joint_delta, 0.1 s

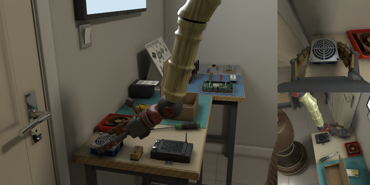R joints 0 26 55 84 159 42 6, 726 64 28, 79 24 -56, 28 -96 0, 104. Torso joints 253. Camera 104 754 506, 54 -78 -30, -83 -56 -3

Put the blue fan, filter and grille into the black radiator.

R500500500500500500500482
